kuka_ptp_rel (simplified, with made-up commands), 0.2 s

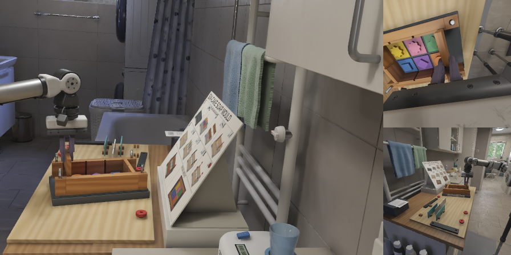R joints 92 95 -77 125 -79 97 -69, 578 -186 126, 1 0 -100, -97 -24 -1, 11. Torso joints 617. Camera 760 -1424 552, 14 96 -25, 99 -13 7

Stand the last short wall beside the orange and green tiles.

PTP_REL {A1 0.09, A2 -0.51, A3 -0.90, A4 0.44, A5 -0.89, A6 -0.49, A7 0.15}
GRIP(0.4)
